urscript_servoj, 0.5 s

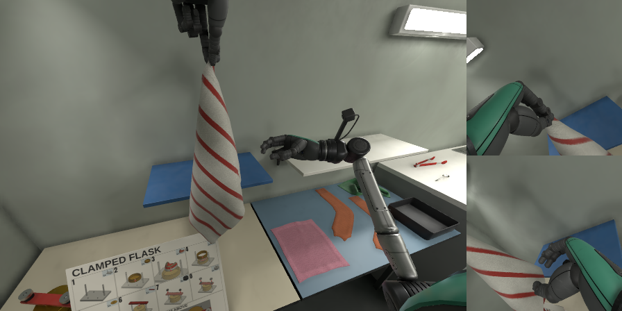R joints 17 32 19 103 100 -78 36, 461 -245 1320, -9 98 -16, 100 9 1, 32, tips 15 23 124, 23 70 125, 6 71 125, -10 40 66, -21 39 60. L joints 124 7 -72 82 63 -98 73, 454 -95 1552, 38 -8 -92, -92 -3 -38, 0, tips 14 -40 125, 23 -44 123, 6 -49 126, -10 -43 56, -22 -42 51. Torso joints 450. Base. Head -17 28. Camera 88 -26 1537, 84 -25 -48, -29 -96 0
servoj([0.3026, 0.5626, 0.3286, 1.8050, 1.7468, -1.3610, 0.6276]) # right
rq_move(169) # right
set_thumb([0.015, 0.023, 0.124]) # right
set_index([0.023, 0.070, 0.125]) # right
set_middle([0.006, 0.071, 0.125]) # right
set_ring([-0.010, 0.040, 0.066]) # right
set_little([-0.021, 0.039, 0.060]) # right
servoj([2.1633, 0.1167, -1.2518, 1.4335, 1.1048, -1.7024, 1.2789]) # left
rq_move(255) # left
set_thumb([0.014, -0.040, 0.125]) # left
set_index([0.023, -0.044, 0.123]) # left
set_middle([0.006, -0.049, 0.126]) # left
set_ring([-0.010, -0.043, 0.056]) # left
set_little([-0.022, -0.042, 0.051]) # left
set_torso([0.450])
set_base([0.000, 0.000, 0.0000])
set_head([-0.2916, 0.4971])

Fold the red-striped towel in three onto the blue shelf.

rq_move(168) # right
set_index([0.024, 0.071, 0.125]) # right
set_thumb([0.020, -0.080, 0.101]) # left
set_index([0.017, -0.029, 0.115]) # left
set_middle([0.003, -0.028, 0.112]) # left
set_little([-0.021, -0.041, 0.051]) # left
set_base([0.000, 0.000, -0.0001])
